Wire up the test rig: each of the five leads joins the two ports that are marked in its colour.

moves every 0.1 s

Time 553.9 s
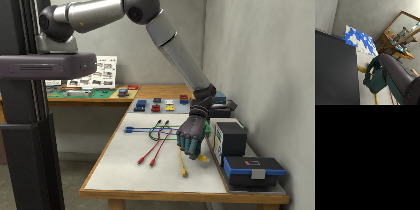C517 R528587398496598483451483414000t518537606i519552608m507544566r490540558l479540553e488475408

hold
Rt501509496m500501498r499501499l500501499
hold
hold
R499492504503499498500t501509495r500501499
R500485507507498496500
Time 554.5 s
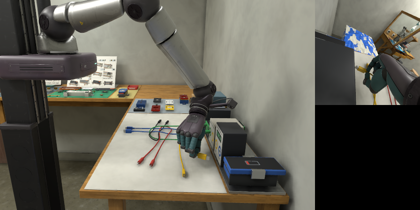C517 R528585399497599485452485414000t518538606i519553608m507545563r490542556l478541551e488474408

R500478510512496493500
R500477512517495490500
R498479516522494488500
R497482520526493487500
R495487524529492487500
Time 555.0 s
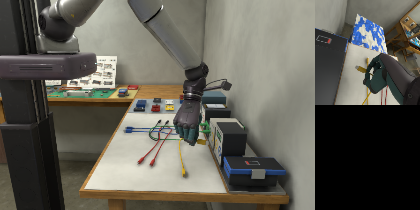C517 R529578406511599510458514410000t518538606i519553608m507545563r490542556l478541551e478461396

R493491525531491487500
R492496525532491487500
R492499525533491488500e452518455
R492501525533492490500e453531457
R493502525533492491500e453543460
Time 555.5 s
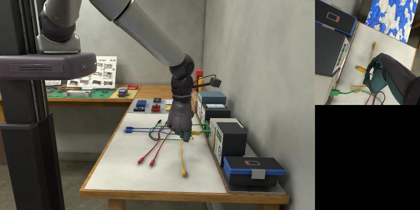C517 R526575418523580555475560424000t518538606i519552608m507545563r490542556l478541551e458463378

R493504525533492492500
R494505525534492493500
R497508524533492494500
R500511523531492495500
R505516517527493496500
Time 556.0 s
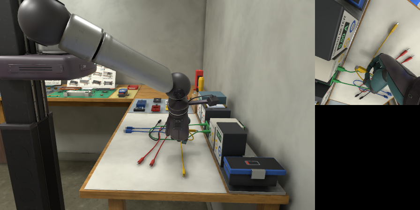C517 R525577431519538590490593463000t518538606i519552608m507545563r490542556l478541551e441489367

R510518510524494498500
R514518504519495499500
R516515502515496499500
R516510501
R515505501504499499500
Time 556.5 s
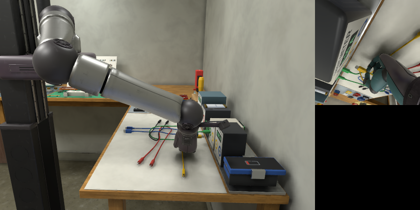C517 R531583433514515598493599486000t518538606i519552608m507545563r490542556l478541551e442511372

R511501501
hold
hold
hold
R503499501501500501500
R507498501501499501500
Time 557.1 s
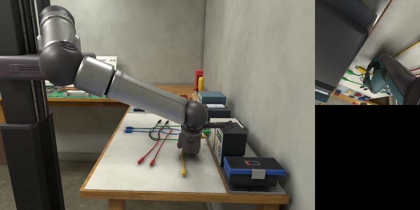C517 R534583433514514598493599487000t518538606i519552608m507545563r490542556l478541551e445512373

R510499500
R510499500
R507500500
R506499500
R505499500500500500500
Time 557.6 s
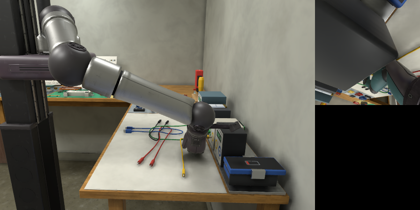C517 R537583433513513598493599488000t518538606i519552608m507545563r490542556l478541551e449513375

R504499501
R504499501
R504499500
hold
hold
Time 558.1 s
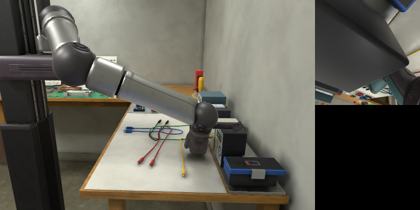C517 R539583432513513598493599488000t517538606i519553608m507545563r490542556l478541551e451513376

hold
R503499501
R505498501
R506498501
R507498500
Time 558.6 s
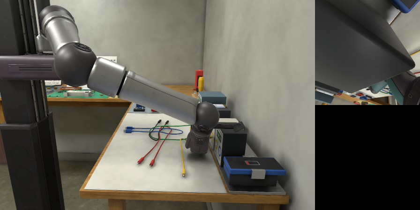C517 R540583433513513598492599488000t516538606i519553608m507545563r490542556l478541551e452513377

R508498500
R509498500
hold
hold
hold
R501499500
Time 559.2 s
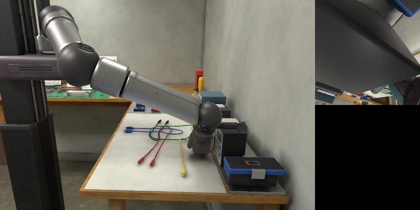C517 R542583433513513598492599488000t515538605i519553608m507545563r490542556l478541551e453513378

R499499500r500501500
R498499500t503506497i501495496m500500502r500500501l500500501
Rt503500500i500502499m500499504r500499506l501498505
Rt502496501i499507500m500499509
Rt502495501i499508500m500499506l501498506
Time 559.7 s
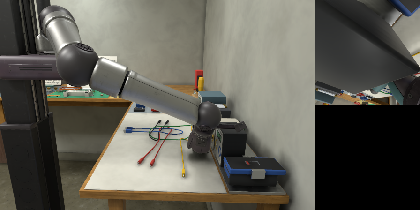C517 R541583432513513598493599488000t517535606i518557608m507543569r490541562l479539556e453513377

Rr500498504
R499499501m500500502l500500502
Rr500500502l500500501
Rm500500502r500501501l500500501
R499499500i500502501m500500502r500501501
hold
R499498500
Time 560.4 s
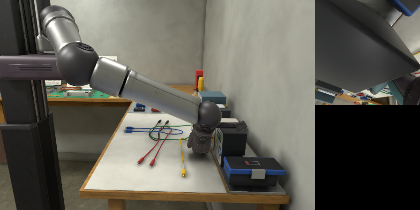C517 R541583432513513598493599487005t518533607i518562608m507543574r490540566l479539560e453513377

R499498500
hold
R499498501
Ri500499500
hold
hold
Rt500501500
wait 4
R498497493t500499500
R496494484
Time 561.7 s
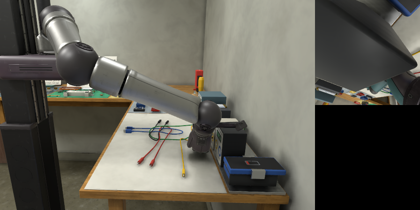C517 R541582432513513598493599488004t518533607i518561608m507543574r490540566l479539560e453513377

R493490479497504501500
R490487481493508502500
R486484487489512504500
R483482492486515506500
R480480496483519508500
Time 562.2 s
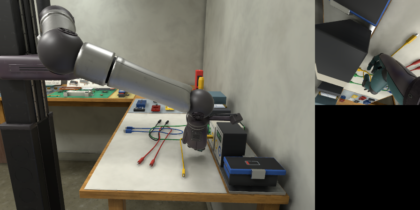C517 R538577425524525594486597478005t518532607i518561608m507543574r490540566l479539560e445503370

R479480498481522509500e493430488
R478482498480524511500e501422496
R479484496480525513500
R481487492481526514500
R483490488481526515500
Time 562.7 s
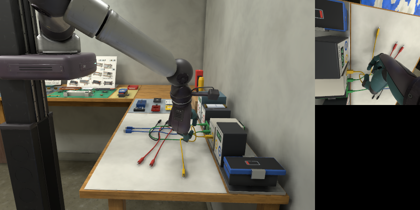C517 R530571422546555569460583461005t518532607i518561608m507543574r490540566l479539560e446472370

R485493485482526516500
R487496484482525518500
R489499482483525519500
R491501482484525520500
R492503481485524521500
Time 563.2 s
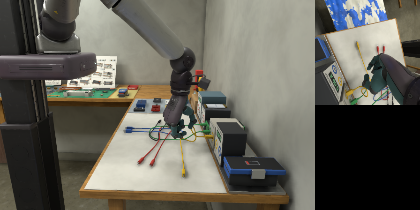C517 R525571413547582533426557464005t518532607i518561608m507543574r490540566l479539560e459455381

R493506481486524522500
R494510482488524522500
R494514483489523523500
R495518485491522523500
R496520486493521522500
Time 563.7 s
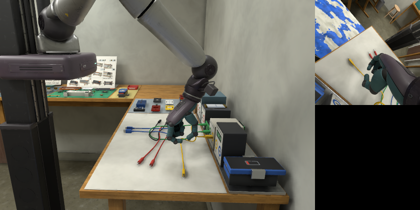C517 R522576404526596506405527484005t518532607i518561608m507543574r490540566l479539560e473462391

R498522487495519520500
R498522488496516518500
R498521490497512514500
R498520491498509511500
R498518492
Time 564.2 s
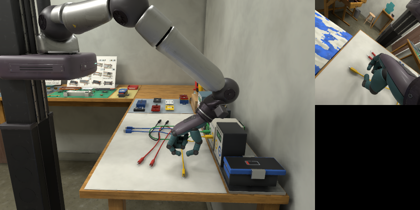C517 R520586398497600496400497509005t518532607i518561608m507543574r490540566l479539560e482480397

R498516492500503503500
R499510495
R499505498500500500500
hold
hold
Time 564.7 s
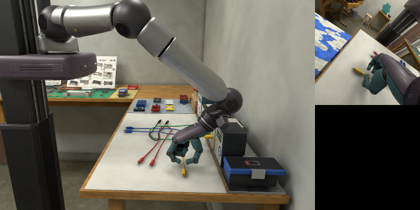C517 R520590396494600496401495512005t518532607i518561608m507543574r490540566l479539560e483485398

hold
R499503499
R500506497
R500509496
R500510497
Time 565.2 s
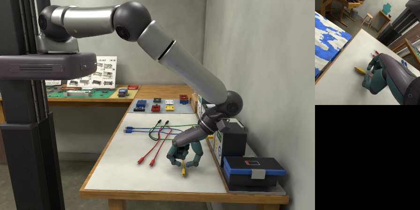C517 R520593395494600496401495511005t518532607i518561608m507543574r490540566l479539560e483487398

R499509498
R499507499
R499504500
R499503500
hold
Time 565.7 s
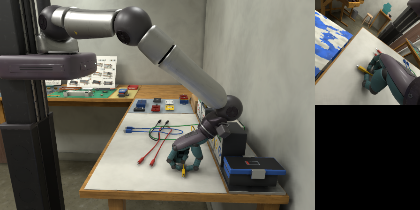C517 R520596395494600496401495511005t518532607i518561608m507543574r490540566l479539560e483490399

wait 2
Rt500505500i501495500
hold
Ri500494500
Ri500494500
Ri500495499
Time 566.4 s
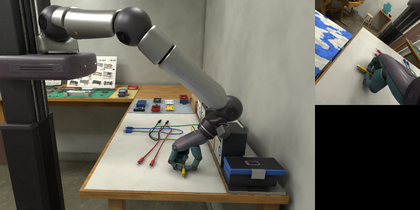C517 R520596395494600496401495511000t518537607i519555609m507543574r490540566l479539560e483490399

Rt500499499i501497498
Rt500504497i501494496m500500498r500500498l500501498
Rt501509495i502490494m500500497r500500497l501500497
R499498501m500500497r500500497l501500497
R499495501m500500497r500500497l501501497
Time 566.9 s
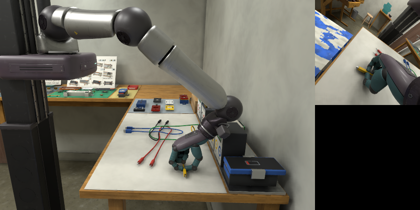C517 R520596395494600496401495511000t518537606i520552607m507543571r490540563l479539557e483490399

R499491500t501509496i501491495m500500497r500500497l501500497
R499486500m500500497r500500497l500500498
R499482500m500500497r500500497l500500498
R499478500
R499480501m500500497r500501498l500501498
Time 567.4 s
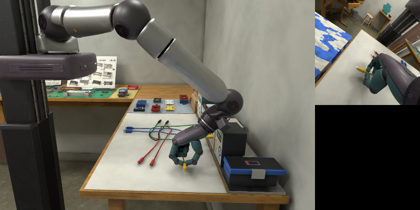C517 R520590395494600496401495511000t518537606i519552608m507543566r490540559l479540553e482485397

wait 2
Rm500501498r499501499l500501499
R499499500
hold
Rm500501500r500501499
hold
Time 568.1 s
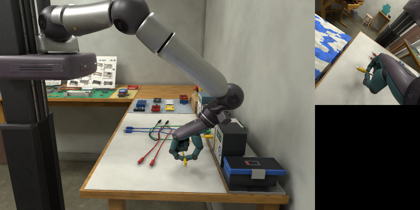C517 R520587395494600496401495511000t518537606i519552608m507545563r490542556l478541551e482483397

R499496501499498498500
R500491503499495494500
R501486505499491490500
R502482506499486486500
R502481507500482483500
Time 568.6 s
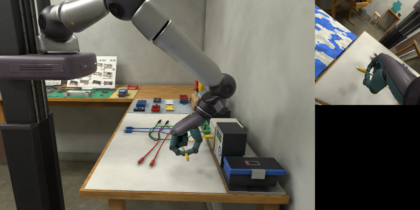C517 R521583396505600494400505502000t518537606i519552608m507545563r490542556l478541551e479474395

R502481508502479479500
R501483509504477477500
R501485511505476476500
R500488513507475476500
R500492515509474476500
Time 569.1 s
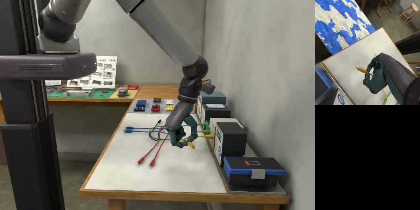C517 R523576401540591509415541468000t518537606i519552608m507545563r490542556l478541551e468456388

R499495516512474477500
R499498516514475479500
R499499516516475480500
R499502515517475481500
R499503515518475482500
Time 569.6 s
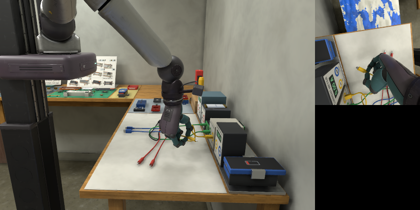C517 R524575409555569547448572454000t518537606i519552608m507545563r490542556l478541551e452456376

R500504515519475484500
R502505514521475485500
R504507513522474487500
R506510511523474489500
R508512509523475491500
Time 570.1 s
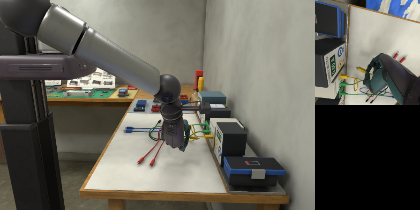C517 R525577416541539583479592467000t518537606i519552608m507545563r490542556l478541551e433485364

R510514506522476493500
R512514503521478495500
R512514501518481497500
R513512501514485498500
R513509501510490499500
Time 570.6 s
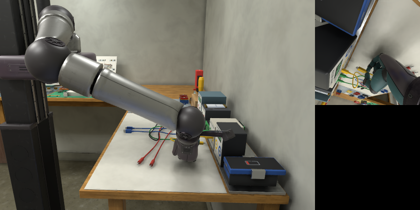C517 R529582417517513598490599488000t518537606i519552608m507545563r490542556l478541551e439510370

R514504501
R512501501
R508500501
R503499501
hold
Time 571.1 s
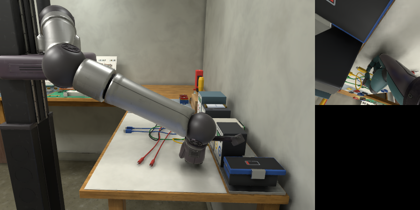C517 R534583417513508599491599493000t518537606i519552608m507545563r490542556l478541551e446513374

hold
R503499500501499499500
R508499500502498499500
R510500501503498499500
R510500501
R507500501
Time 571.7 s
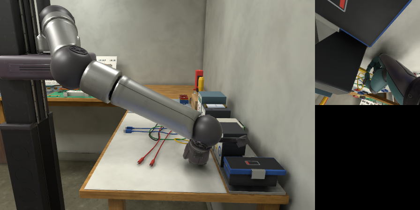C517 R537583417511506599492600495000t518537606i519552608m507545563r490542556l478541551e450515377

R505499501
R504499501
R504499501
R504499500
R504498500
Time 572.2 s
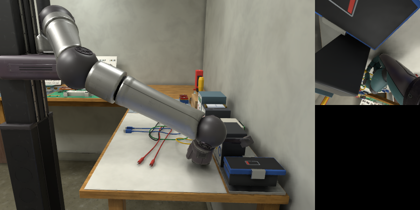C517 R539583417511505599492600496000t517537606i519552608m507545563r490542556l478541551e452515378

R504499500
hold
hold
R502498501
hold
